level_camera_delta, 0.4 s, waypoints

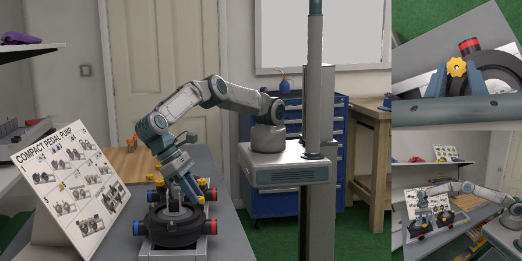R -14 420 1035, 51 85 -16, -30 0 -95, 29. Base. Camera 1399, -1 22 98, 100 4 0

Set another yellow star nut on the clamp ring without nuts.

R501502499500500500515
